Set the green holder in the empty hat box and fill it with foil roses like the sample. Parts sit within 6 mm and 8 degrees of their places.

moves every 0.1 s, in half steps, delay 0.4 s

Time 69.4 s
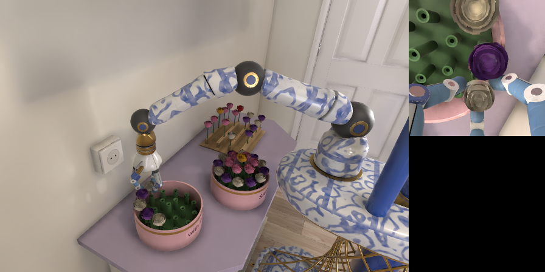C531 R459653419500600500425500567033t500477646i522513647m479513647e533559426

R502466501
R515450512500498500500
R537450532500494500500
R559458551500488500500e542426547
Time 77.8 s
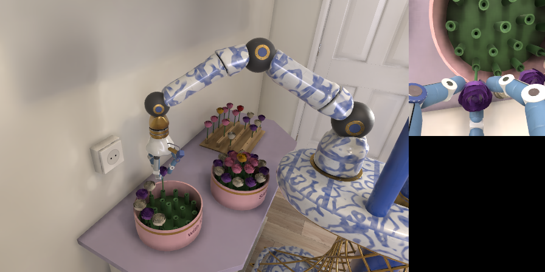C531 R469644424500600500407500464030t500476646i519511646m480511646e541546438

Rt500498500i501501500m499501500
Rt500498500i502501500m498501500
Rt500497500i502501500m498501500
Rt500497500i503502500m497502500
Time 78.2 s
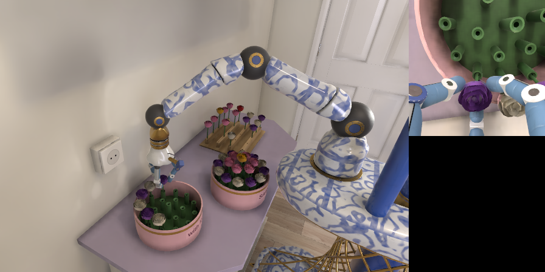C531 R468653425500600500407500464030t500476646i519511646m480511646e538552439

Rt500498500i504503500m496502500
R501496498
R501478498t500499500i503502500m498502500
R505460504
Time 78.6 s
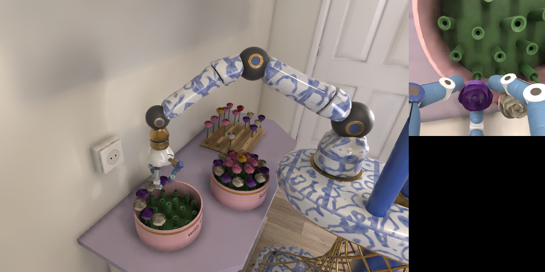C531 R468653426500600500407500464034t500473646i521512646m478512646e538552439

R520452521m499501500
R537454538
R554464558500502500500
R566476571500504500500
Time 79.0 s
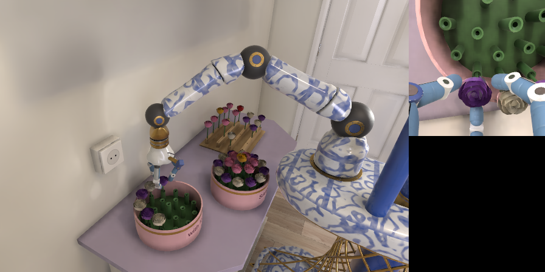C531 R468652425500600500407500464042t500471646i525514646m475514646e538551439

R572486580501504498500
R572492580499504497500
R571496582499504497500
R571496582500504500500
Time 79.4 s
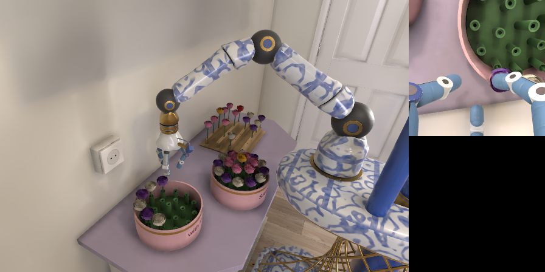C531 R477642435499600500406499465044t500470646i526515646m474515646e546541444

R568498583500504500500e553476540
R568502583501504498500e548484541
R566504584501504498500
R565504586501504498500
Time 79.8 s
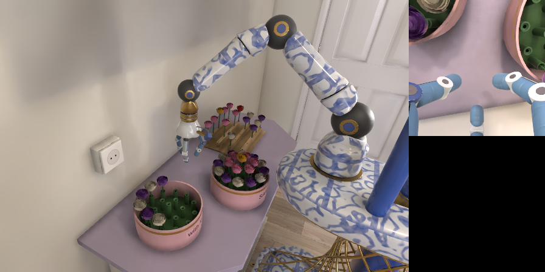C531 R493641451500600500405500468044t500470646i526515646m474515646e557532452

R565506586501504498500
R564508588500504500500
R562508587500504500500
R562510587
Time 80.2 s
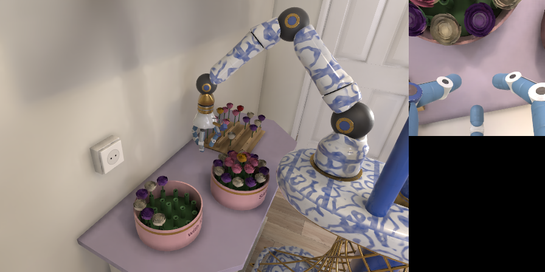C531 R507641469500600500404500471044t500470646i526515646m474515646e568527460

R560512588501504498500
R557514589
R558518587502504501500
R553520583502504501500
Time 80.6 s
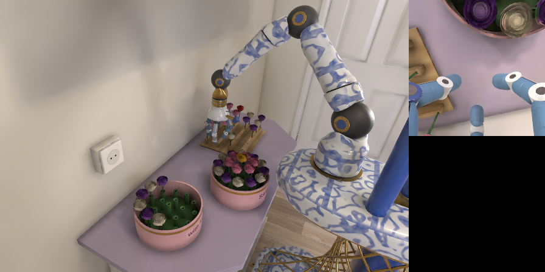C531 R521643487500600499404500473044t500470646i526515646m474515646e577526467

R542520568
R528520548
R516514524
hold
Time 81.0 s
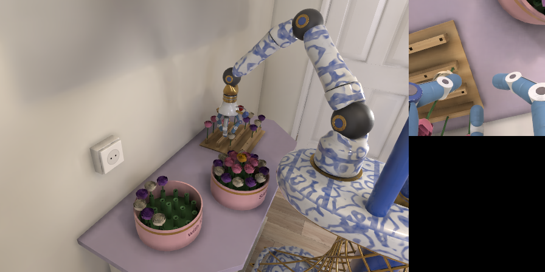C531 R533646505500600500403500476044t500470646i526515646m474515646e585529475

hold
hold
hold
hold
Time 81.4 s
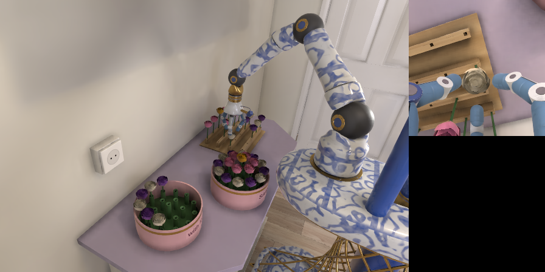C531 R539650514500600500403500476044t500470646i526515646m474515646e588533480

R499514502
R501530503
R501534503
R500530500t500501500i498499500m502499500e497520514
R500520500t500507500i496498500m507496500
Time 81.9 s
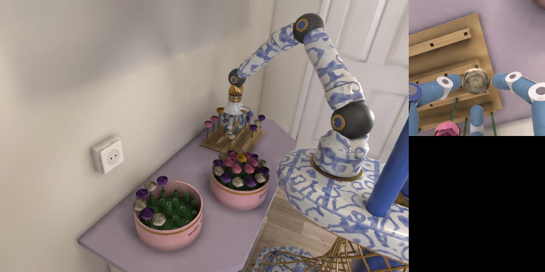C531 R539650514500600500403500476044t500470646i526515646m474515646e588533480

R500512500t500509500m504498500
Rt500504500i496498500m504498500
Rt500504500i496498500m504498500
Rt500501500i497498499m503498499
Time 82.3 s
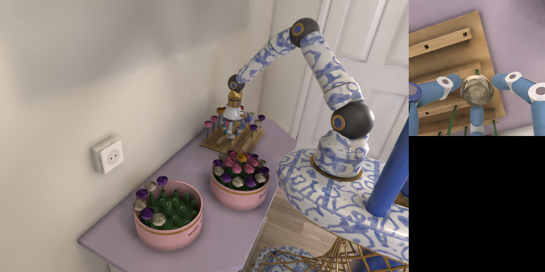C531 R539657514500600500403500476042t500471646i525515646m475515646e587536482

Rt500504499i495497498m505497498
R501498498
R500484500
R500468500
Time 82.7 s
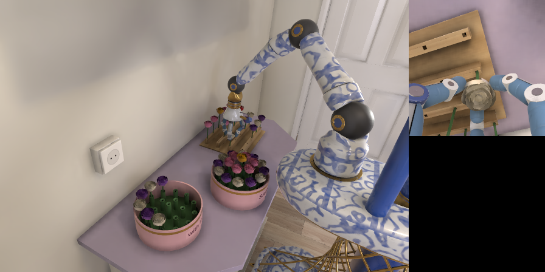C531 R539657514500600500403500476033t500477646i522513647m479512647e587537483

R499446497
R493434491
R474442468
R454460443498498499500
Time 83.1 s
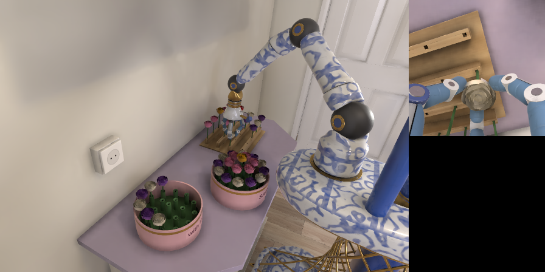C531 R539655514500600500403500476031t500477646i522512646m480512646e587537483

R439472426
R435476418500498500500
R435478414500498500500
R434480411500496500500
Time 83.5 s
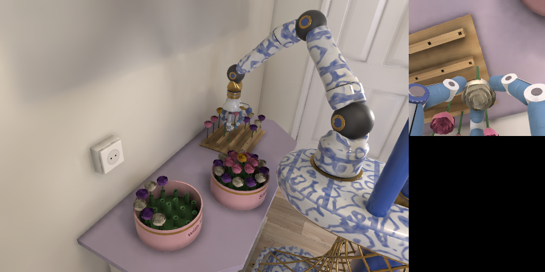C531 R535644510500600500403500476031t500478646i521512646m480512646e589530477

R437484410
R438486411498498499500
R439486409498498499500e465502473
R439486409499496502500
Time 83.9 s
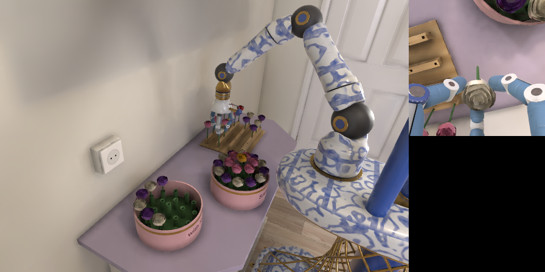C531 R523639495500600500403500475031t500478646i521512646m480512646e581526470

R442486408
R443486406
R443490406498498499500
R444492407498496499500
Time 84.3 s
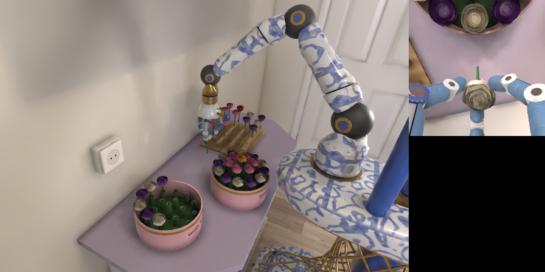C531 R508636474501600500404501473031t500478646i521512646m480512646e573526462

R447492406m503497499
R448494404500498500500
R450496405500496500500
R453500408
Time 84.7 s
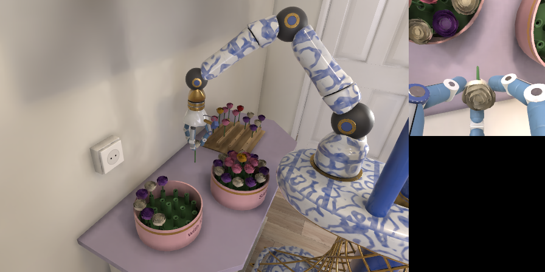C531 R496633454501600500404501471031t500478646i521512646m480512646e565527455

R465510430
R477520454
R490514481t500504498i497497499
R498506495
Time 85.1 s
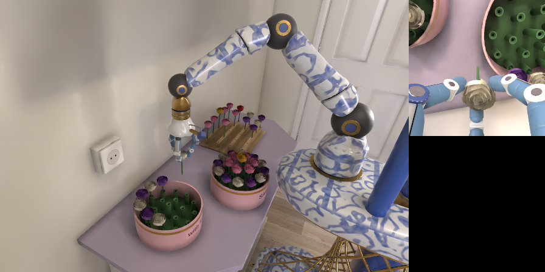C531 R485632437501600500405501469031t500478646i521512646m480511646e555530446

R500498500499500502500
hold
R500502500
R499520502
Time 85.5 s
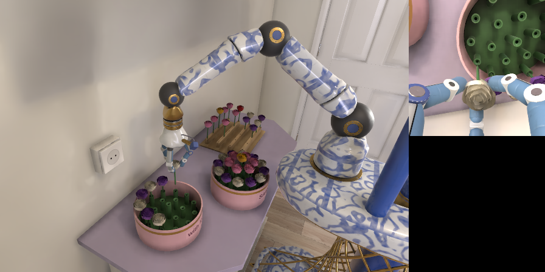C531 R480635426501600500405501469030t500478646i521512646m480511646e549535441

R499540502
R499550502e483526510
R502552501
R502554501
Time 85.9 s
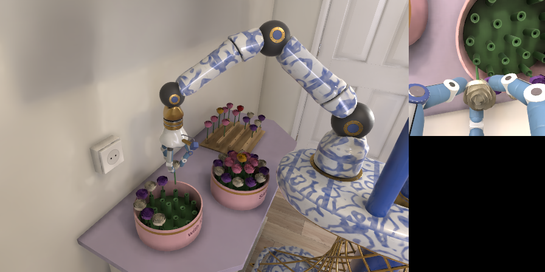C531 R480635426500600500405500469030t500479646i522512646m480511646e550534441

R501554503t500502499m502499499
R501538503t500501500i499499500m501500500
R501520503t500499500i501500500m499500500
Rt500499500i501501500m499501500
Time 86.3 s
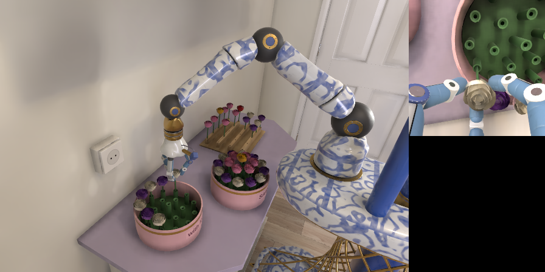C531 R480646426500600500405500468030t500479646i522512646m480511646e546539442

Rt500498500i502501500m498501500
Rt500497500i502502500m498501500
Rt500496500i504502500m496502500
Rt500496500i502502500
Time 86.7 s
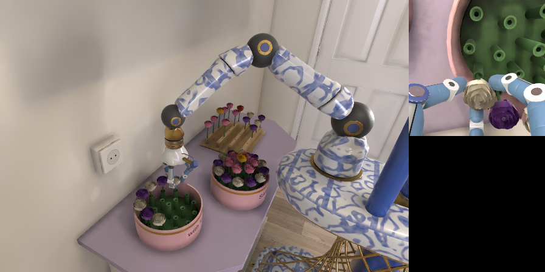C531 R480653427500600500405500469032t500478646i522512647m479511646e544543442

R500496500t500496500m497502500
R500478500
R505458504t500498501
R519448523
R534452544500504500500m499501500
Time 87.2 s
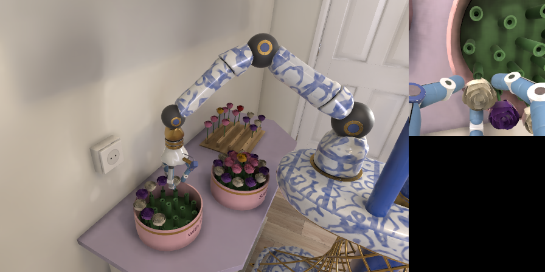C531 R480653427500600500405500468039t500473646i526515647m476513646e544543442

R551464566500508500500
R563474581500512500500
R566484589501514498500
R567492591499514497500
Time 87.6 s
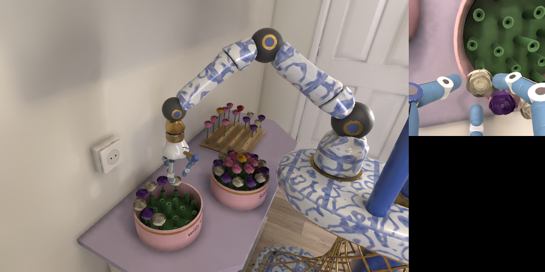C531 R480647427500600500405500468043t500471646i526515647m475514646e547538443

R565498590499514497500
R565498592500514500500
R562500593500512500500
R564502594501512498500e545492537
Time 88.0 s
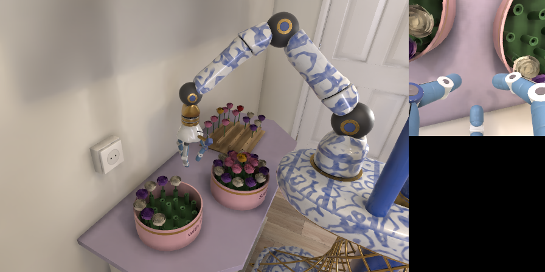C531 R494640444499600500403499476044t500470647i526515647m474515646e559529450

R562504593501514498500e544496537
R562506593501514498500e541498533
R562506593500514500500e537500532
R559508595500514500500e536502534
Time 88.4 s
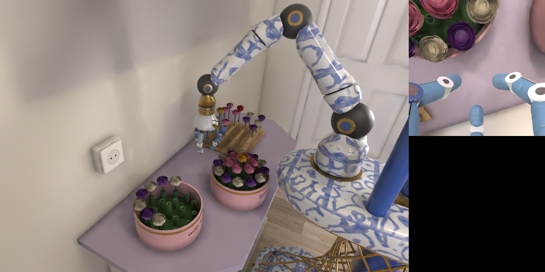C531 R508640463499600499401499485044t500470647i526515647m474515646e569524457

R559508595502514501500e535508536
R559510596503514499500
R559510596501514498500
R557510596500514500500
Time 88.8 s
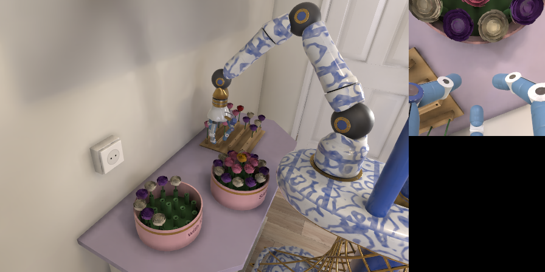C531 R521641483500600499400500495044t500470647i526515647m474515646e578524464

R554510597500514500500
R554510597503514499500
R554512597503512499500
R554512597500512500500
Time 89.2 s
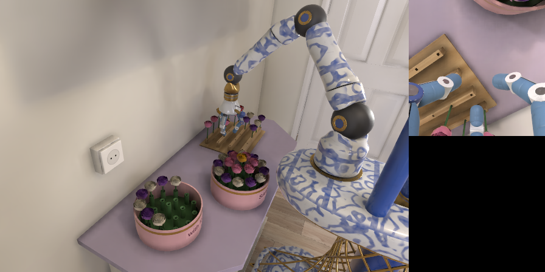C531 R532643500500600500400500504044t500470647i526515647m474515646e586526472

R552512598500514500500
R551514600502514501500
R549514599503512499500
R547514594503510499500
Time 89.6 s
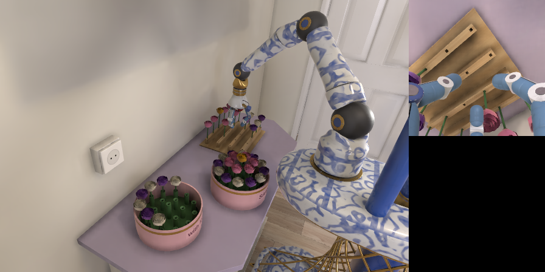C531 R546645523500600500401500515044t500470647i526515647m474515646e591532480

R538512578502508501500
R527508556
R515504532
hold
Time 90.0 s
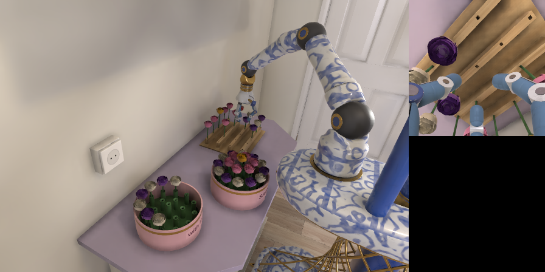C531 R555648541500600499403500524044t500470647i526515647m474515646e596542489

hold
hold
hold
R499514497
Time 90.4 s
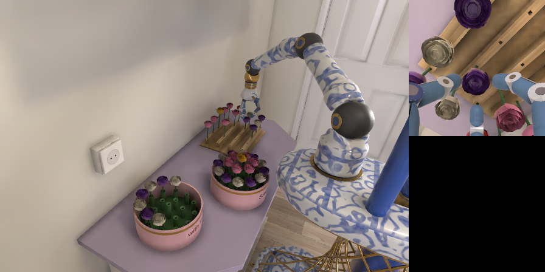C531 R563650556500600499404500528044t500470647i526515647m474515646e598550494

R499528497
R499532497
R500528500t500503500i498498500m502499500
R500520500t500506500i496497500m507496500
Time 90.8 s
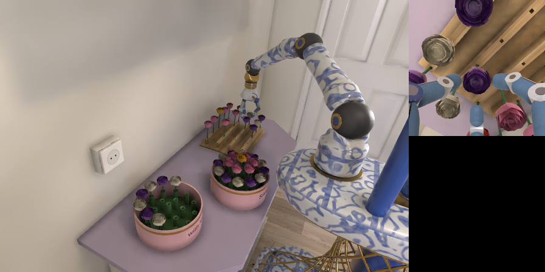C531 R563650556500600500404500528044t500470647i526515647m474515646e598550494

R500512500i496497500m508495500
Rt500506500i495497500m504498500
Ri495497500m504498500
Rt500503498i496498498m503498498
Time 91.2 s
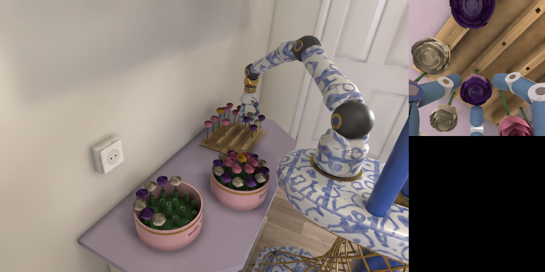C531 R563656556500600500404500528043t500471647i525515647m474515646e597553495

Rt500504498i495497498m505497498
R500498500t500503498i496498498
R500484500m504498499
R501466498e508484497
